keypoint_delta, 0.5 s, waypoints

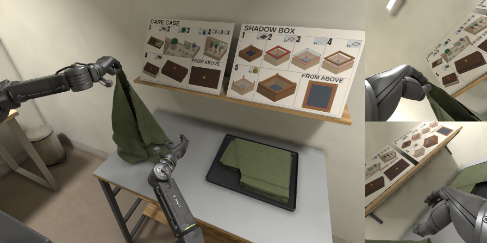R -57 582 653, -28 9 96, 96 0 28, 54, tips 12 6 105, 17 73 105, 4 73 106, -10 73 102, -23 75 92. L -270 330 779, 19 72 67, -19 70 -69, 0, tips 18 -45 99, 18 -54 106, 3 -46 104, -11 -44 102, -23 -46 92. Base. Camera 782, -2 60 80, 100 3 0

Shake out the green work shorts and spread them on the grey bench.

R473515483511514503502495499t501503500i501498500m500500500l500500500 L499500499499500501499500500t501473479i499528486m500507496r500500500l500499500 B500500500
